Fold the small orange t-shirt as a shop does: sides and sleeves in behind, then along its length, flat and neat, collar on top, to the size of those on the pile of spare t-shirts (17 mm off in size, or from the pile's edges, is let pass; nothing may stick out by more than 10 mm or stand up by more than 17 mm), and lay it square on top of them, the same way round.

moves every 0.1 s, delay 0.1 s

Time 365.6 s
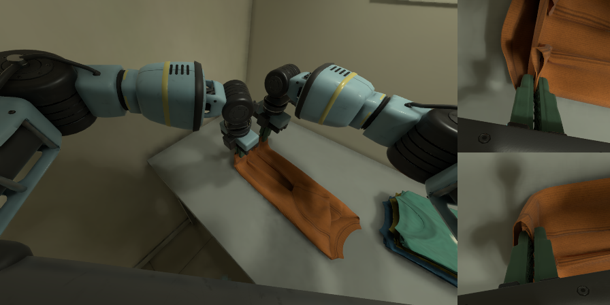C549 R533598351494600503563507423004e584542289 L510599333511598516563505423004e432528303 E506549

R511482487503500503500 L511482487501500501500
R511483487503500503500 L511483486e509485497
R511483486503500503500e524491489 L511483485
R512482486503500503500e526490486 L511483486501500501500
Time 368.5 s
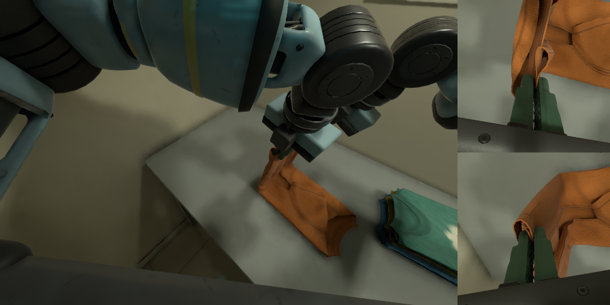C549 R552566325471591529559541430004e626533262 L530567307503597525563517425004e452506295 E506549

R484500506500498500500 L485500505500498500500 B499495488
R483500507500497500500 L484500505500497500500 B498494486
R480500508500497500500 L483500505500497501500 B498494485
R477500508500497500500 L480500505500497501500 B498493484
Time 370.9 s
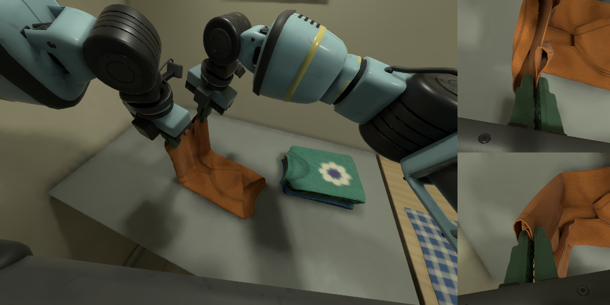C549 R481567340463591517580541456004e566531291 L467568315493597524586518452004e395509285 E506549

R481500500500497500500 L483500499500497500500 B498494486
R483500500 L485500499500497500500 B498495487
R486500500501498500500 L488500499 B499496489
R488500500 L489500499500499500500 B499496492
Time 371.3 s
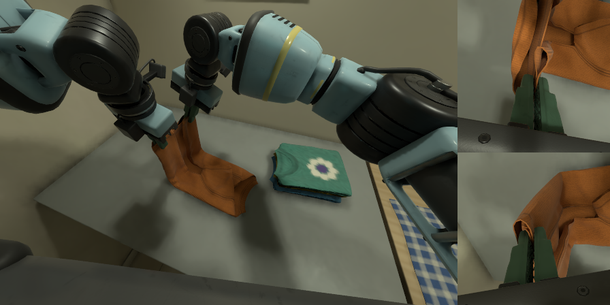C549 R472567340462591515582541459004e556531291 L459568314492597524588518456004e388511281 E506549

R490500500500499500500 L491500499500499500500 B499497494
R494499500 L495499499500499500500 B500498495
R496499500500499500500 L497499500
hold
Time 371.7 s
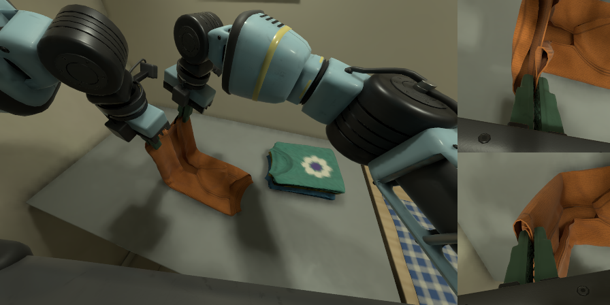C549 R468567340462591515582541461004e552531291 L456568314492597524589518457004e386512280 E506549

R499501500
hold
L500500499
hold
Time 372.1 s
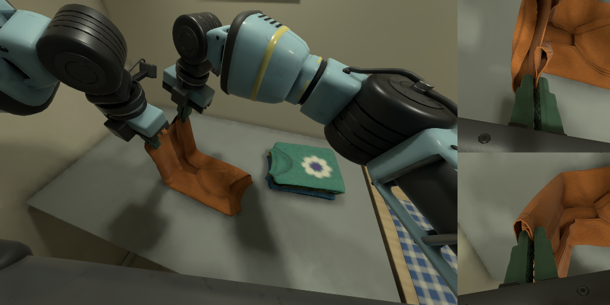C549 R468567340462591515583541461004e552531291 L455568314492597524589517458004e386512279 E506549

hold
hold
R503500499 L503500499
R506500497 L506500498
R509500496500500501500 L509501496500500501500
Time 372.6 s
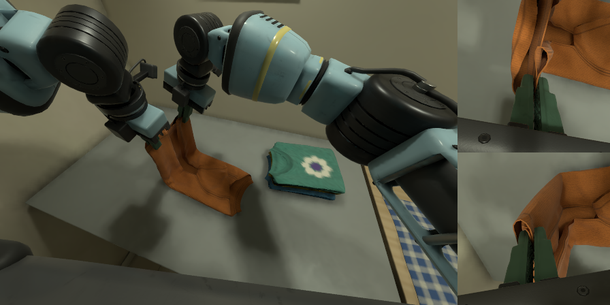C549 R469567340462591515583541461004e552531291 L456568313492597524589517458004e386512280 E506549

R511501495501500502500 L511501495501500502500
R515502494 L514502493
R517503492500500502500 L517503493501500501500
R518503491500500502500 L518504492500500502500
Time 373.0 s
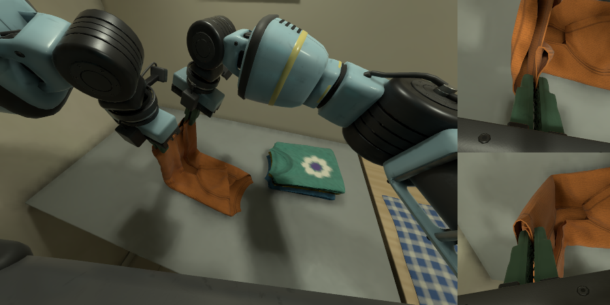C549 R474568337460590516582543462004e560532291 L461569311490596525589520458004e390510282 E506549

R518504492500500502500 L518505492500500502500
R518505492501500502500 L518505492501500502500
R517506492 L518506492e521493508
R517507492500500501500e522502497 L517507492501500501500
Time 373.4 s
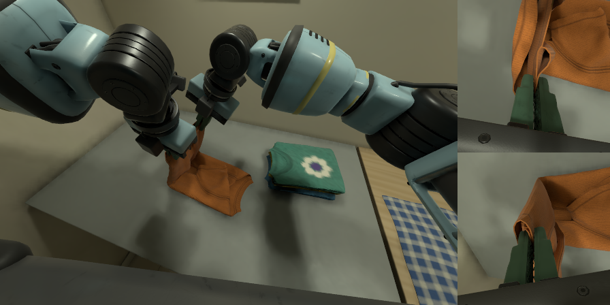C549 R481569334458589517580545462004e571535291 L468571308488596526588522458004e399508287 E506549

R517509492500500502500 L516508492501500502500
R516510492 L516511492
R516512492500500501500 L517512492500500501500
R516513493501500501500 L516513492501500501500
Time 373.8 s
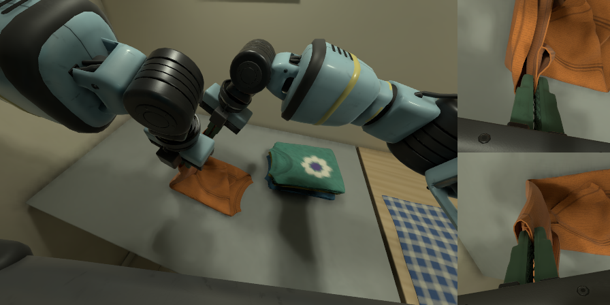C549 R489574330456588517579547462004e581537290 L476575304485595527587525458004e408506291 E506549

R515514493501500502500 L515514493501500502500
R514514493 L514514493
R514513494500500501500 L514513494500500501500
R514514493501500502500 L513514494501500501500
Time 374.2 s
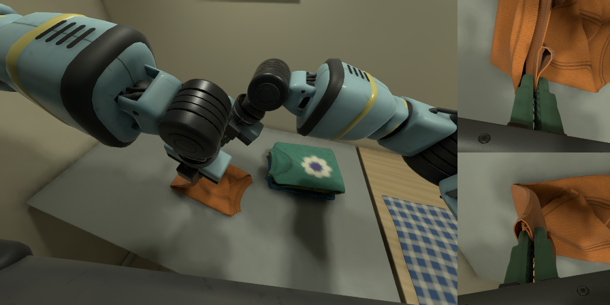C549 R495580327454587518578549462004e590542287 L483581301483595528587527459004e418508295 E506549

R514515493 L513515494501500502500
R513516494501500502500 L513516494501500502500
R512516494 L513516494
R511517494501500501500 L512516494501500501500
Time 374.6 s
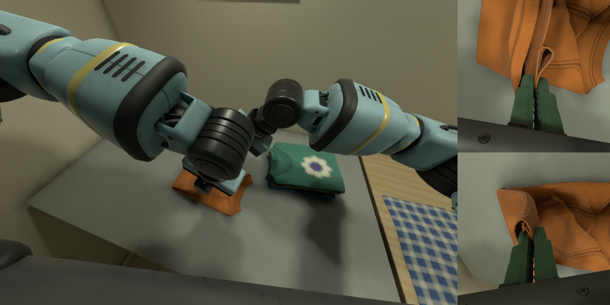C549 R501586324452585520577552463004e597547284 L489588298481594529586530459004e427511298 E506549

R511517495501500502500e514508492 L511517494501500502500
R511517495 L511518495e521507503
R511517495500500501500 L511517495501500501500
R509517496501500502500 L509517495
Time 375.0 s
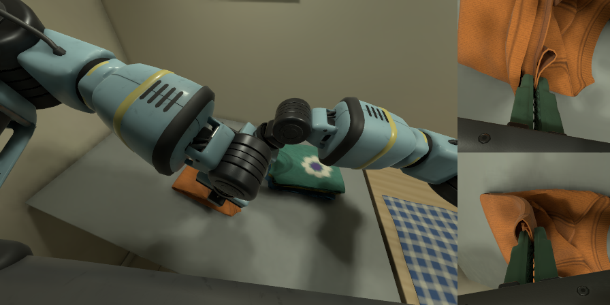C549 R506594322450584521576554464004e603551280 L494595296479593530585533460004e436514300 E506549

R508518496 L508517496500500501500
R506515497 L507515497500500501500
R506512498500500501500 L505512498
R504509498 L503509499501500501500
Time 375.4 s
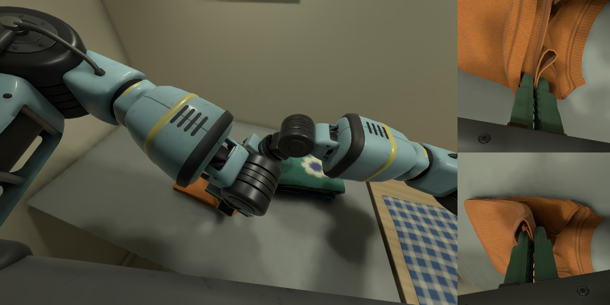C549 R509600321449583521575556464004e607555277 L497601294477593530585534460004e443518301 E506549

R502507498 L503506498
R501503499 L502503499
L500501500
hold
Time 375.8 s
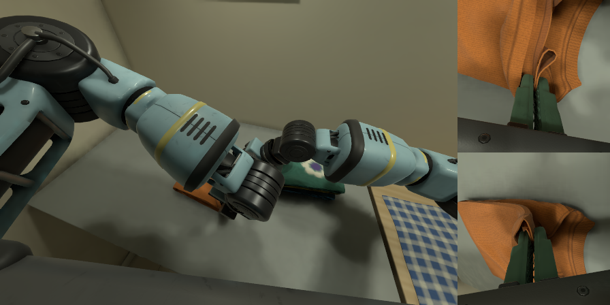C549 R510603320448583521574556464004e609557276 L498604294476592531585535460004e446520301 E506549

hold
R500502500500500498500 L500502500499500499500
R501504500498500495500 L500504500
R501505499497500494500 L499505501499500498500
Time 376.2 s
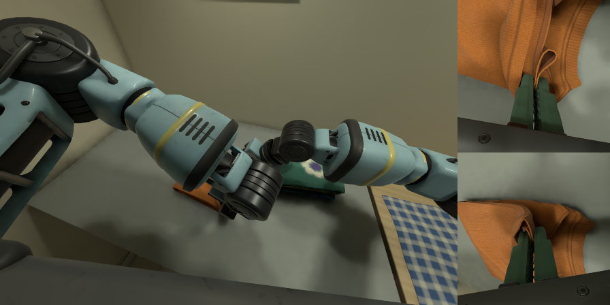C549 R510603320449583521575555464004e608557276 L498605294477592531585535460004e445521301 E506549

R500505499497500493500 L500505501
R500506498496500492500 L500505500499501498500
R500505498496500492500 L500505499499501498500
R501505499497500493500 L499505500499500498500
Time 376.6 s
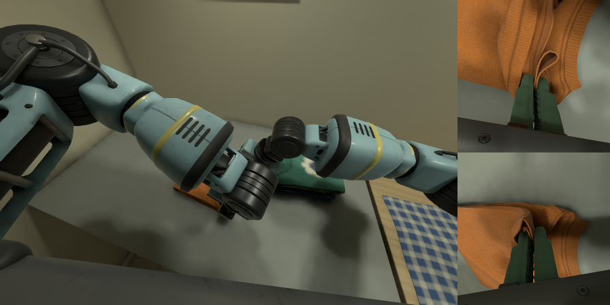C549 R511606319459590516581544461004e604555279 L498607294480593529585531459004e444522302 E506549

R500504499497500494500 L500504501
L500502500500500499500
R500501500 L500501500
hold
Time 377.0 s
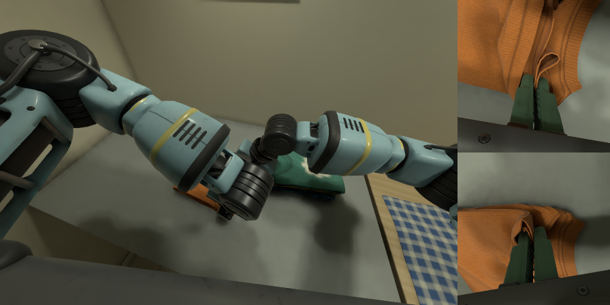C549 R511607319465593513584537460004e601554282 L498609294481594529586530459004e443524302 E506549

hold
R500500500500500500510 L500500500500500500510
hold
hold
hold
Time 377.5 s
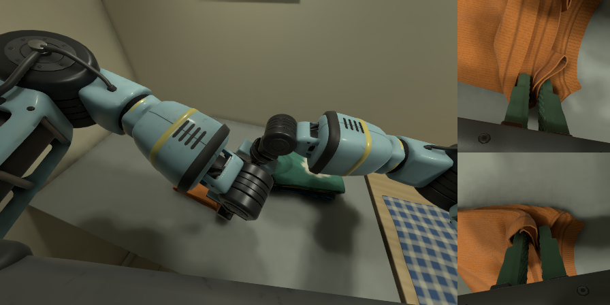C549 R511607319465593513584537460014e601554282 L498609294481594529586530459014e443524302 E506549

R500500500500500500512 L500500500500500500512
hold
hold
hold
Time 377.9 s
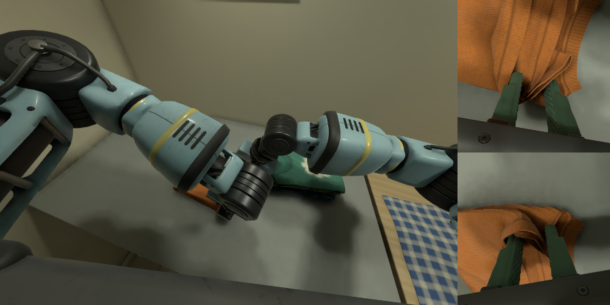C549 R511607319465593513584537460026e601554282 L498609294481594529586530459026e442524302 E506549

hold
R503498498500500499500 L504498498499500498500
R507496496499500497505 L508496496498500497505
R511494495497500495500 L511494495498500495500e501498499
R514493494496500493507 L512493494497500494504e499496499
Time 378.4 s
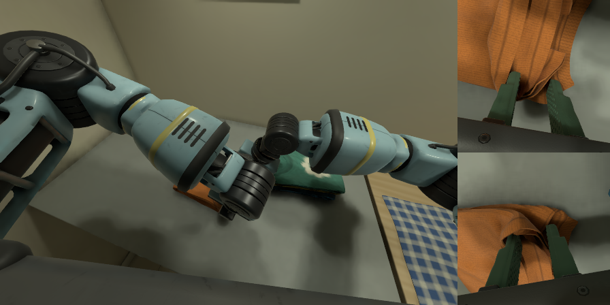C549 R513606318468594512585534459031e601553281 L500607293485595527587526458031e442524302 E506549

R513492494496500493500 L512491494496500493500
R511490495497500493506 L512489495496500492506
R509487495497500492500 L509488495496500492500
R507484496497500492505 L507485496497500493505
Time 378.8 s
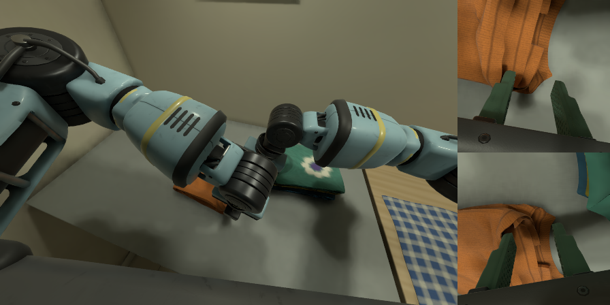C549 R518602315478597507588523458042e601548282 L505603291495597522589514457041e440523302 E506549

R503485499496500493500 L503484498497500493500
R500486501496500492500 L500485500497500494500
R496488502496500492500e481485509 L496489502498500495500
R494491503497500494500e481487508 L494492503498500497500
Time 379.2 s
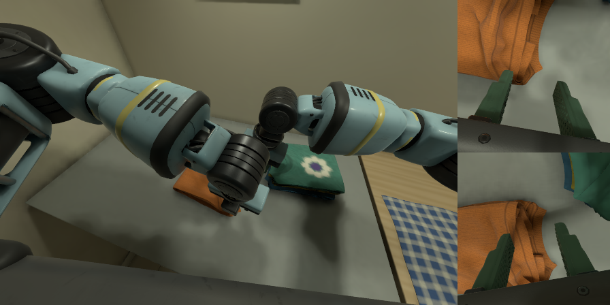C549 R519596315490599502590510457047e597543284 L506597290505598518590504457046e434521302 E506549

R496496502498500497500 L496496502499500498500
L499499501500500499503
hold
R500500500
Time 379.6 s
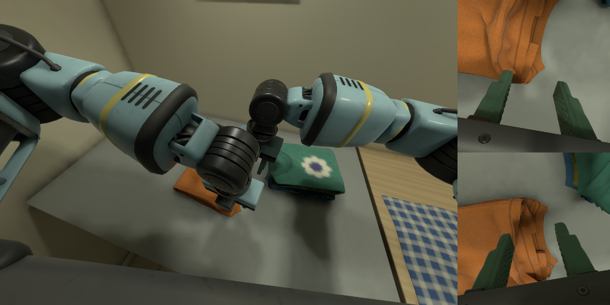C549 R518594316494600499590505457047e592540287 L505595291507598517590500457049e429521301 E506549

hold
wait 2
R497502502500500499505 L497502501499500500500
R495504503499500497511 L494504502499500499509
R492507504498500496500 L491507503498500498500
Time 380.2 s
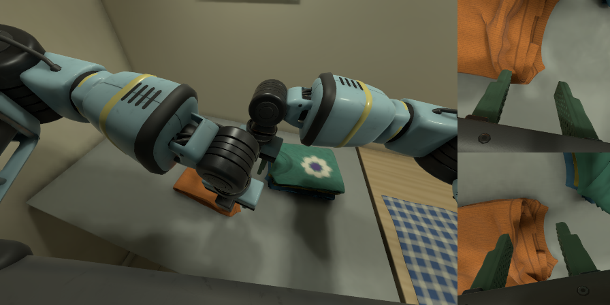C549 R517594316494600499590505457052e591540287 L504596291507598516590500457049e428522301 E506549

R491509505497500496504 L490509504498500498505
R491511506497500496500 L491510504498500497500
R492511505498499496500 L493510503498500497500
R494511504499499496500 L494511503498500498500
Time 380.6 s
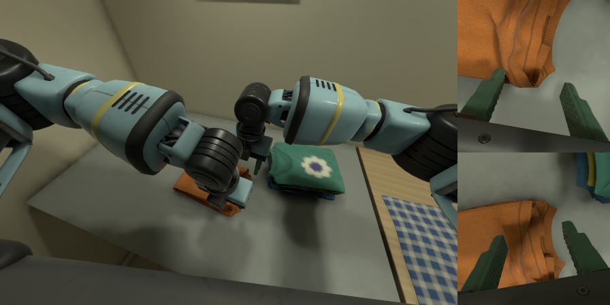C549 R514598318500600495590498457062e584541289 L501599292511599513590496457062e422525301 E506549

R496511502499500497500 L496512502498500498500
R498512501498500497500 L498512501499500498500
R500512501499500497503 L499512501499500497500e495505500
R500513500499500498500e495504501 L500513500e496507500
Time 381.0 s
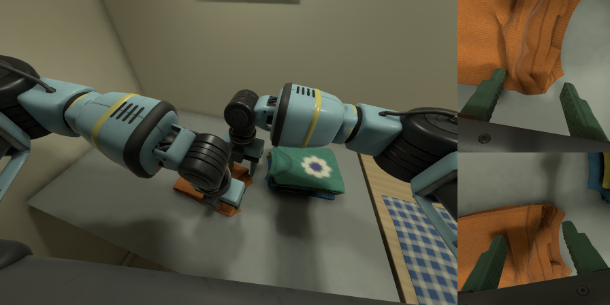C549 R512603319506600493590492457062e578543290 L499604293514598511590492457062e418530301 E506549

R500513500499500498500 L500512500499500498500e498510500
R499510501 L501510501499500498500
R500510499 L500510500
R501505500 L500505500
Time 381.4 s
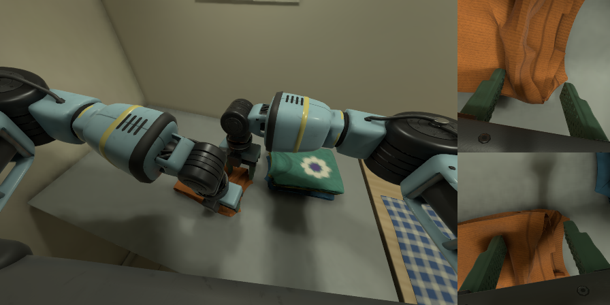C549 R512609320509599491590489458065e576545291 L499610293517598509590488457062e417534301 E506549

hold
hold
hold
R501500500499500499495 L500501499500500499497
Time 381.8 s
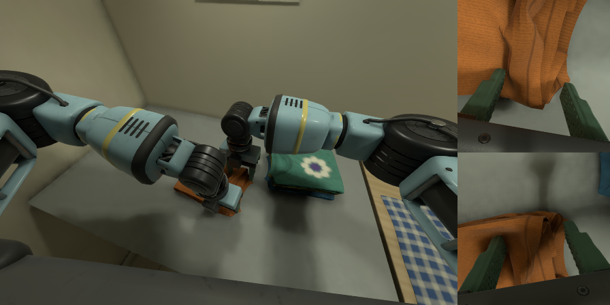C549 R512610320508599492590489458065e576546291 L499611293517598509590488457062e417534301 E506549

R502500500499500499489 L501501498500500499491
R503501500 L502501498
R504501500500500500493 L503501497500500500493
R504501500 L502501497
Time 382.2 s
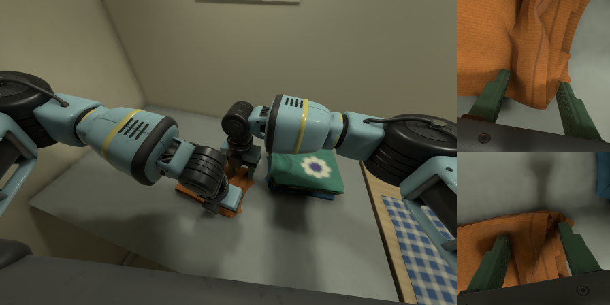C549 R513610320509599491590488458047e576546291 L499611293518598510590488457047e417535301 E506549

R503500500500500500494 L502501497499500500496
R503500500 L502501497
R503500501 L502500498
hold
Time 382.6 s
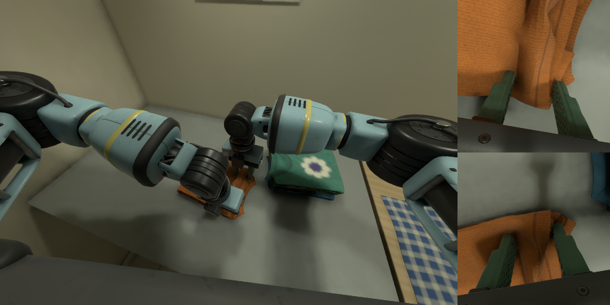C549 R514610320509599491590488458041e577546290 L500612292517598509590488457042e418535302 E506549

hold
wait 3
R501501499500501500506 L501501499500500500505
R502501499500501500511 L502501498500500500510
R503501499 L503501498
